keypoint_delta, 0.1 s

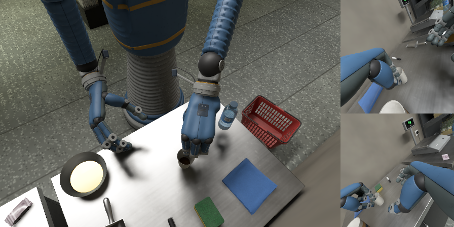R -121 659 365, 81 50 -31, -36 0 -93, 105, tips 27 9 198, 37 140 200, 7 140 199, -22 141 194. L 83 703 314, -4 98 -19, 17 19 97, 0, tips 26 -62 198, 30 -88 200, 11 -70 116, -19 -65 103. Camera 797, 2 83 56, 100 -2 0

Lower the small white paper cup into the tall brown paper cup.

R500500500502500504499500496t500500500i500500500m500500500r500500500 L498463505503500500506500499t500499500i500502499m500500500r500500500
